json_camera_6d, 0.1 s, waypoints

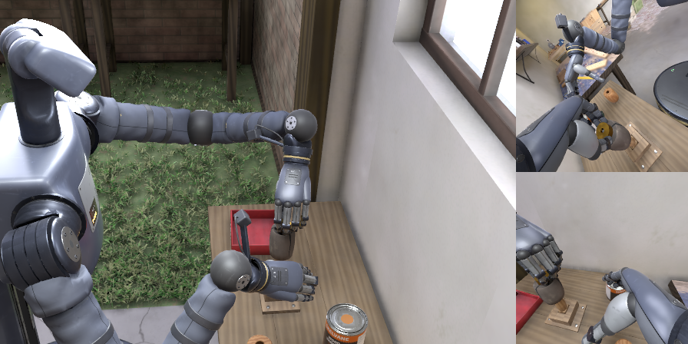R 49 218 1277, -4 29 96, 100 2 4, 96, tips 15 -12 123, 21 106 124, 4 106 125, -13 107 122, -28 104 102. L 55 114 1392, -5 82 57, 15 -56 82, 24, tips 16 -28 124, 21 -66 125, 4 -67 125, -12 -61 122, -28 -63 109. Base. Camera 1117, 4 -82 -57
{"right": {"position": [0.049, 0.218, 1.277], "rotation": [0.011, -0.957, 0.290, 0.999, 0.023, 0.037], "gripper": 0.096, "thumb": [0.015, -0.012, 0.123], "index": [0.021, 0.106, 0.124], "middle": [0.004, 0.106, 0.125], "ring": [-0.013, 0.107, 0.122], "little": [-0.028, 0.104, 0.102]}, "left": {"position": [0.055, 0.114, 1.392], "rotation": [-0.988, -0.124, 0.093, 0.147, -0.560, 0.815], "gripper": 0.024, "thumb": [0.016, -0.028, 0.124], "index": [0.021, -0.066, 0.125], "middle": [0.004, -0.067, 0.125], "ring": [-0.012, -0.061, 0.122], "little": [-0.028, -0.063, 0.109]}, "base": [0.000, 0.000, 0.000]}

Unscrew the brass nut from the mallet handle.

{"right": {"position": [0.049, 0.217, 1.277], "rotation": [0.010, -0.959, 0.282, 0.999, 0.020, 0.035], "gripper": 0.096, "thumb": [0.015, -0.012, 0.123], "index": [0.021, 0.106, 0.124], "middle": [0.004, 0.106, 0.125], "ring": [-0.013, 0.107, 0.122], "little": [-0.028, 0.104, 0.102]}, "left": {"position": [0.055, 0.113, 1.392], "rotation": [-0.999, -0.029, -0.043, -0.019, -0.573, 0.820], "gripper": 0.009, "thumb": [0.017, -0.043, 0.120], "index": [0.020, -0.057, 0.123], "middle": [0.004, -0.061, 0.124], "ring": [-0.012, -0.061, 0.122], "little": [-0.028, -0.063, 0.109]}, "base": [0.000, 0.000, 0.000]}
